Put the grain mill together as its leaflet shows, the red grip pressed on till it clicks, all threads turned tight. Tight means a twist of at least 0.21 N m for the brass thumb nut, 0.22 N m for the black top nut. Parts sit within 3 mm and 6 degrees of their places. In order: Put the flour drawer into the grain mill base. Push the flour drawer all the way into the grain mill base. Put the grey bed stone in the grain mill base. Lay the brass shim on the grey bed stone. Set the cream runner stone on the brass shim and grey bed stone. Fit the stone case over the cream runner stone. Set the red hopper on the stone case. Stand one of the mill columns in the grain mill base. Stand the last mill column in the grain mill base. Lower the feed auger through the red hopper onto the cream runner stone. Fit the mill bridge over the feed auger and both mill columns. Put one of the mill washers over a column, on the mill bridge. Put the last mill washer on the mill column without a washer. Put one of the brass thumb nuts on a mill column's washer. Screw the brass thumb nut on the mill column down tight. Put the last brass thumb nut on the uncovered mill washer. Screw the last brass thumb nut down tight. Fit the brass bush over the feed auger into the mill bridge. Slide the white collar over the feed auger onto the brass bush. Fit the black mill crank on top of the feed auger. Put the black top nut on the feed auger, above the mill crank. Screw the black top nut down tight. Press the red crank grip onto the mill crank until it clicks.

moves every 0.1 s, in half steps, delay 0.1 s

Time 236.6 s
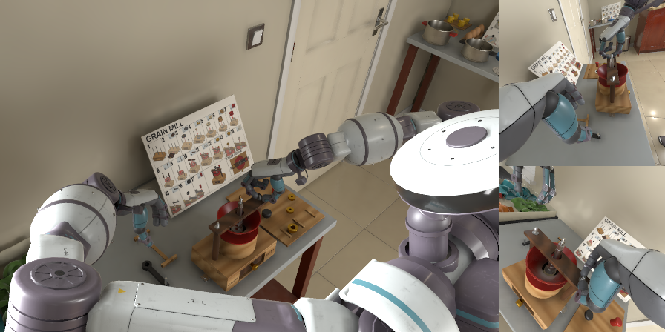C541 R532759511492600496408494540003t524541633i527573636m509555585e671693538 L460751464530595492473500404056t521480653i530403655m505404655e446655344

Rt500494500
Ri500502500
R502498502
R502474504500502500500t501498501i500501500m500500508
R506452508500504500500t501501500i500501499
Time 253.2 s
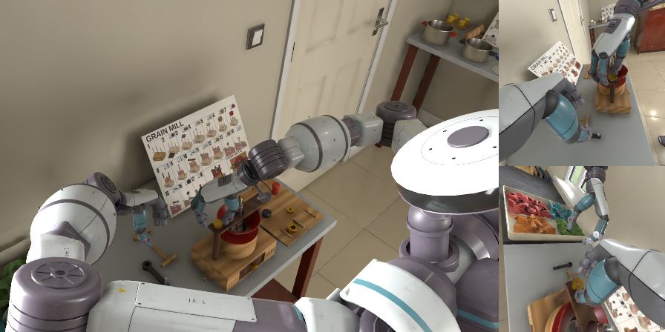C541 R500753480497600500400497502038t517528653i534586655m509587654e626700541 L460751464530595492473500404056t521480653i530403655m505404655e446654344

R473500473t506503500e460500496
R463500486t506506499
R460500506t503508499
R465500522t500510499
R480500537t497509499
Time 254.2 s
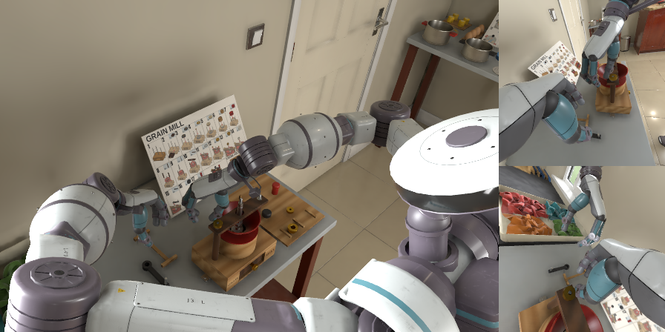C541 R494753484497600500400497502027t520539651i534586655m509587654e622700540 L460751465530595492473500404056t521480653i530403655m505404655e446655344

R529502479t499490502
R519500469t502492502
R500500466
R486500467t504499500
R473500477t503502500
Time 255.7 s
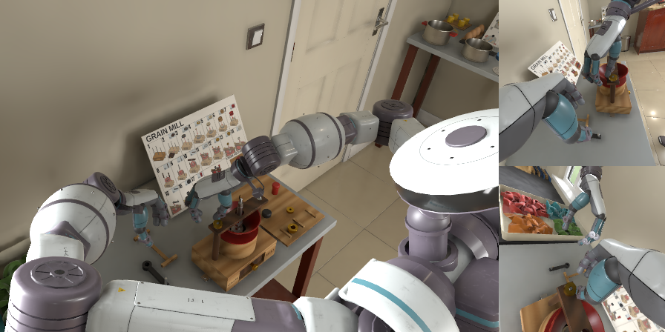C541 R496753484497600500400497502030t517536652i534586655m509587654e624699541 L460751465530595492473500404056t521480653i530403655m505404655e446655344

R517500469t501494501
R498500466t503496501
R484500467t505498501
R471500475t505501500
R463500488t506505500e462498496
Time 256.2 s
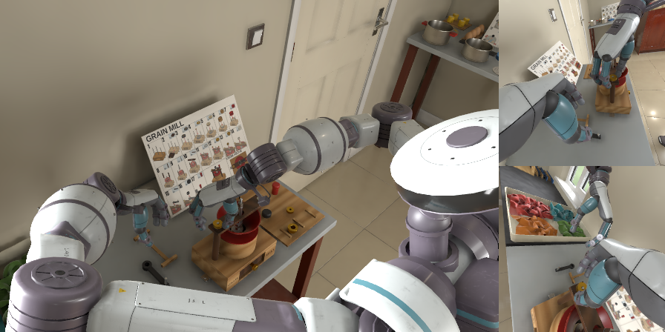C541 R498753476497600500400497502043t517523654i534586655m509587654e624701540 L460751465530595492473500404056t521480653i530403655m505404655e446655344

R462500506t504509499
R465498522t501512499
R478500537t497513498
R492500544t493511498
R510500546
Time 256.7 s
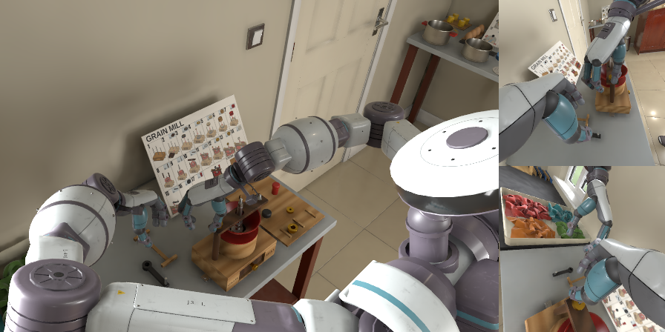C541 R491753478497600500400497503033t531533653i534586655m509587654e617701539 L459751464530595492473500404056t521480653i530403655m505404655e446655343

R528502533t489499500
R537502516t492495501
R538500496t494492501
R529500481t498491502e520496503
R519500471t501493501
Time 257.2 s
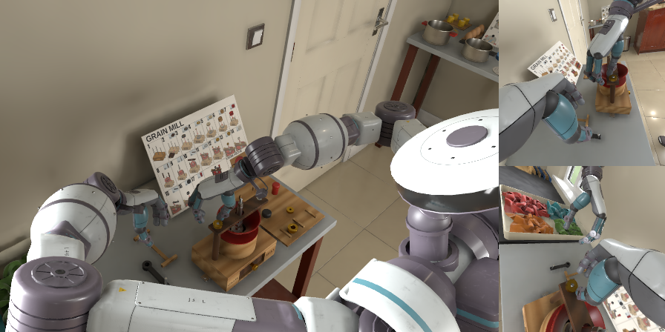C541 R498753483497600500400497502032t516534652i534586655m509587654e626700541 L460751465530595492473500404056t521480653i530403655m505404655e446655344

R507500480t503495501
Rt504498501
Rt504500500
Rt504502500
R500500498t504502500
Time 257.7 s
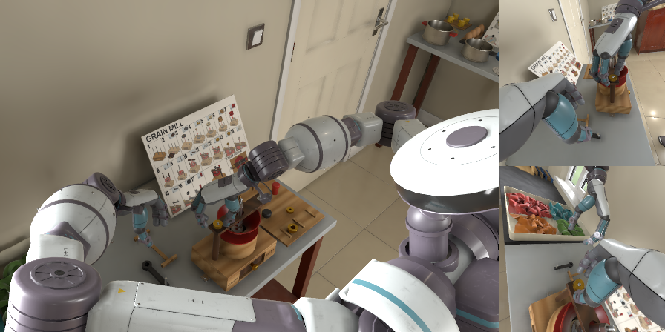C541 R500753479497600500400497502039t519527654i534586655m509587654e626700541 L460751464530595492473500404056t521480653i530403655m505404655e446655344

R491500484t503503500
R483500475
R471500477t501504499
R463500488t502506499
R462500506t500509499
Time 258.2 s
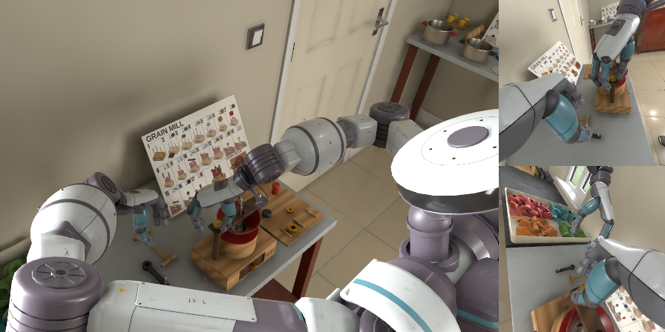C541 R496753475497600500400497502043t524523654i534586655m509587654e621701540 L460751464530595492473500404056t521480653i530403655m505404655e446654344

R467500522t498510499
R480500537t495509499e502490504
R496500544t491506498e516488505
R514500541t489501499e532490506
R529500529t492496500e538494506
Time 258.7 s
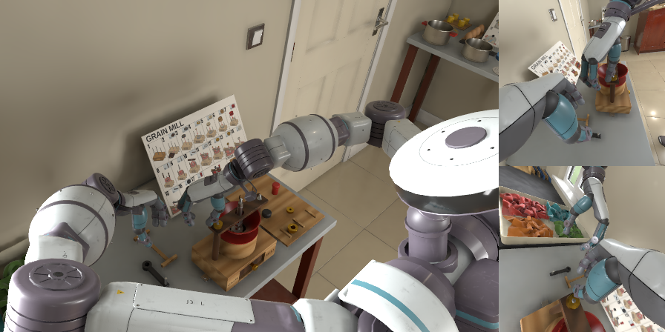C541 R491753481497600500400497502028t524538652i534586655m509587654e618700540 L459751464530595492473500404056t521480653i530403655m505404655e446655343

R537502512t497495501e540496506
R536500494t500494501
R527498479t502496501
R516500467t503496501
R500502466t504498501
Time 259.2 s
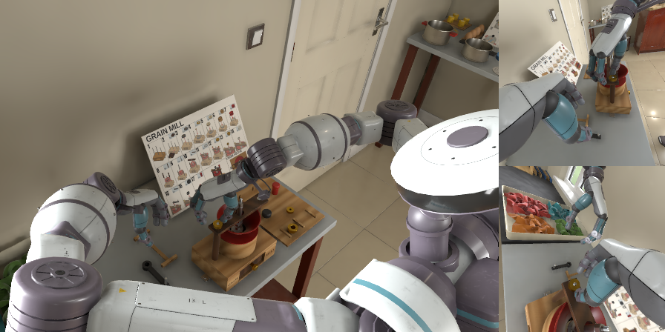C541 R499753481496600500400496502036t517530653i534586655m509587654e627699541 L460751464530595492473500404056t521480653i530403655m505404655e446655344

R486502465t505500501
R471500473t506502500
R461500488t505505499
R460498508t503507499
R467498522t499509499e482492499
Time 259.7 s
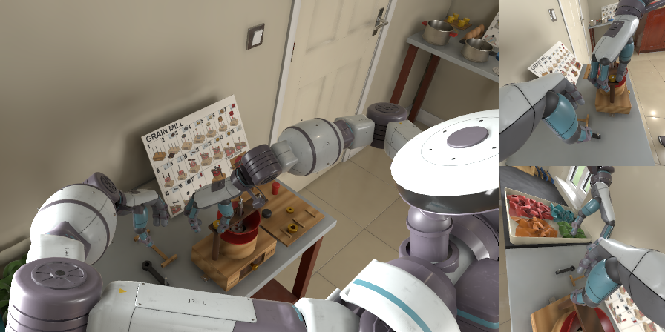C541 R494753475497600500400497502042t526524654i534586655m509587654e620701540 L460751464530595492473500404056t521480653i530403655m505404655e446655344

R480498535t496508499e500488502
R494500542t492506499e516490505
R512500543t489502499
R528500533t489497500
R537502516t491492501
